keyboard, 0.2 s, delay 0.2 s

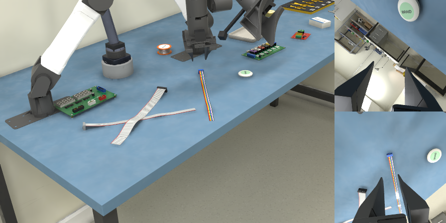R 67 488 1207, 5 100 3, 100 -5 4, 36. L 265 455 1231, 43 42 -80, 65 47 60, 75. Camera 563, -3 49 87, 100 6 0

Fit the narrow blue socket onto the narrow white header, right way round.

R> d5 f8 w6 e1 j1
